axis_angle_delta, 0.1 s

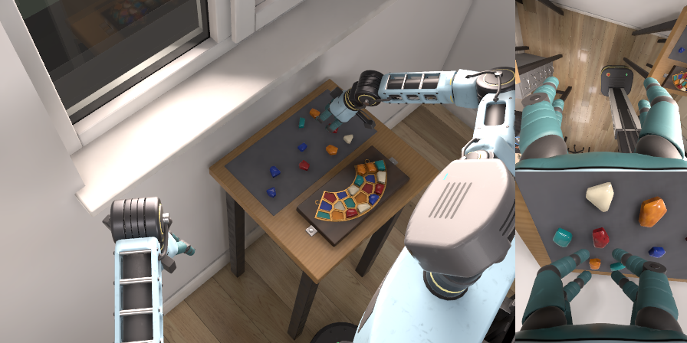R 482 -468 47, 41 -1 -91, 2 100 0, 30, tips 18 -23 131, 19 23 131, -19 23 131, -19 -23 131. L 457 219 390, 0 0 -100, 0 -100 0, 112, tips 19 66 131, 19 -66 131, -19 -66 131, -19 66 131. Base. Camera 131 406 1366, 27 -41 -87, -81 -58 2

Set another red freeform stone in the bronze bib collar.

right position: 0.0 -0.1 -0.7; rotation: -0.90 0.29 0.32 0.1; gripper: 3.0; index: 0.0 0.1 0.0; middle: 0.0 0.0 0.1; ring: 0.0 -0.1 0.0
left position: 0.0 0.0 0.0; rotation: -0.96 0.29 0.03 0.1
base: 0.0 0.0 0.0
